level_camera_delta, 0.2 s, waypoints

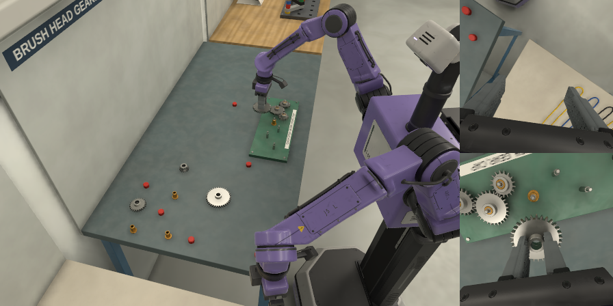R 130 952 1247, -1 100 0, -33 0 -94, 25. L 80 823 354, 0 100 0, 14 0 -99, 94. Base. Camera 1063, -1 71 70, 100 1 0

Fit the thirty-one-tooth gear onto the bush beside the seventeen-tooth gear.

R525501488500480499475 L500500500500500500500 B500500500
